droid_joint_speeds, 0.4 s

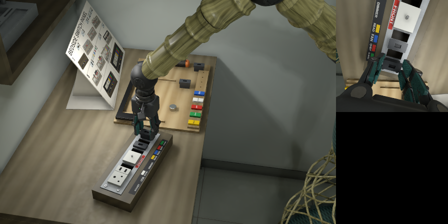R joints 132 -9 -25 103 39 -39 92, 731 -368 865, 0 -1 -100, 70 -71 0, 46. Torso joints 583. Base. Camera 1052 649 1868, -28 -70 -65, -93 36 0

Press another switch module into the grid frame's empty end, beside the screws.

[-0.02, 0.01, 0.00, -0.01, 0.00, 0.02, 0.00, 0.68, 0.000, 0.000, 0.000, 0.000]
